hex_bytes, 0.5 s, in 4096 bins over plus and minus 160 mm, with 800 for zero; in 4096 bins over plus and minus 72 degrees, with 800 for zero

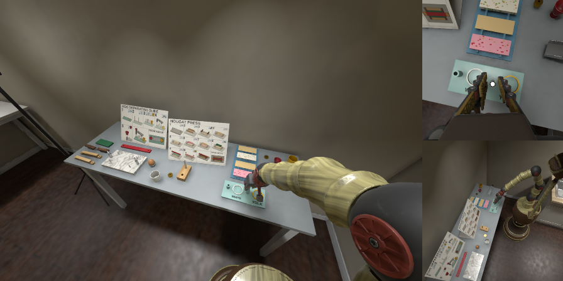R 217 716 411, 1 94 34, 100 0 -4, 28. Camera 807, 0 67 74, 100 0 0

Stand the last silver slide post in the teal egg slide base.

8718046D9800800800CA4
